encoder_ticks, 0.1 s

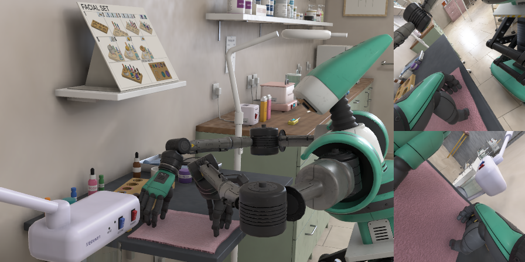R joints 102 6 -83 65 -85 58 143, 606 141 799, 15 -1 -99, 3 100 0, 50, tips 15 14 125, 21 79 126, 4 80 125, -13 80 121, -27 82 110. L joints 97 73 -81 126 111 -63 -45, 412 143 801, 0 1 -100, 5 100 1, 50, tips 15 -14 124, 21 -79 125, 4 -79 125, -12 -80 122, -28 -82 109. Torso joints 112. Base. Camera -35 1516 1343, 35 -92 -18, -93 -36 2
3205,2121,1107,2789,1082,2708,3680,50,15,14,125,21,79,126,4,80,125,-13,80,121,-27,82,110,3155,2874,1128,3486,3315,1329,1537,50,15,-14,124,21,-79,125,4,-79,125,-12,-80,122,-28,-82,109,112,0,0,2048

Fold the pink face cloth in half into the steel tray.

3203,2120,1106,2786,1081,2706,3677,50,15,14,125,21,79,126,4,79,125,-13,80,121,-27,82,110,3152,2874,1127,3485,3313,1332,1535,50,15,-14,124,21,-79,125,4,-79,125,-12,-80,122,-27,-81,109,112,0,0,2048
